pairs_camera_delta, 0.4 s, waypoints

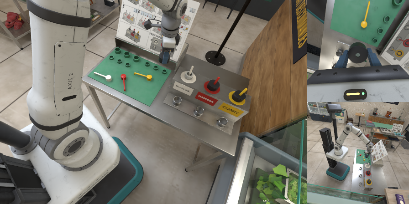R 52 -211 687, -8 52 85, 0 -85 52, 50. Base. Camera 687, 9 -52 -85

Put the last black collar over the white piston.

position x=+134 y=+28 z=-33 rotation rx=+1.8 ry=-12.6 rz=-21.1 grip=-10 | base forward=+0 left=+0 turn_left=+0.0
